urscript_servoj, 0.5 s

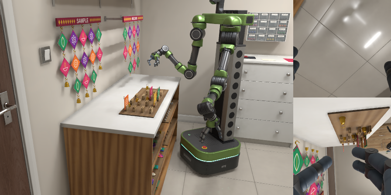R joints 47 1 132 52 -83 -148, 473 -339 950, 51 70 -49, -81 59 -1, 30, tips 0 -24 146, 12 23 147, -12 23 147. L joints 41 33 51 -27 -114 -45, 442 593 633, 0 0 -100, -100 0 0, 126, tips 0 75 145, 12 -74 147, -12 -74 147. Torso joints 486. Base. Camera 1390 1824 1423, -35 -88 -32, -93 37 1
servoj([0.8197, 0.0179, 2.3022, 0.9039, -1.4523, -2.5898]) # right
rq_move(194) # right
set_thumb([0.000, -0.024, 0.146]) # right
set_index([0.012, 0.023, 0.147]) # right
set_middle([-0.012, 0.023, 0.147]) # right
servoj([0.7122, 0.5676, 0.8960, -0.4762, -1.9846, -0.7887]) # left
rq_move(0) # left
set_thumb([0.000, 0.075, 0.145]) # left
set_index([0.012, -0.074, 0.147]) # left
set_middle([-0.012, -0.074, 0.147]) # left
set_torso([0.486])
set_base([0.000, 0.000, 0.0000])

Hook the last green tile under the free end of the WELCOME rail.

servoj([0.3116, -0.0245, 2.4472, 0.4022, -1.3896, -2.3329]) # right
set_thumb([0.000, -0.024, 0.145]) # right
set_base([0.000, 0.000, -0.0002])
